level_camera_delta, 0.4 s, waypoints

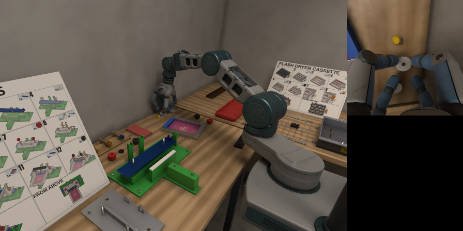R -33 511 1121, -13 99 9, -16 -11 98, 40, tips 0 -30 157, 29 0 157, 0 29 157, -29 0 157. Base. Camera 551, 2 44 90, 100 -5 0

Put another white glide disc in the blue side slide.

R500518501500500500501t500499500i500500500m500500500r500500500 B500500500
